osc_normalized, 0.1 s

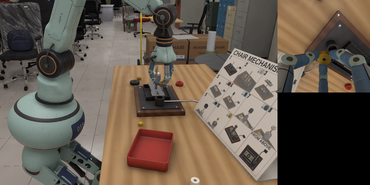R 418 -40 983, -1 6 -100, -36 93 6, 21, tips 0 -18 146, 16 10 147, -16 8 146. Base. Camera 454 -907 1304, -14 91 -39, 99 15 0

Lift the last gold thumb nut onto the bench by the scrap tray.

[0.020, -0.088, -0.057, -0.017, 0.005, -0.231, 0.91, 0.000, 0.000, 0.000, 0.000, 0.000, 0.000, 0.000, 0.000, 0.000, 0.000, 0.000, 0.000]
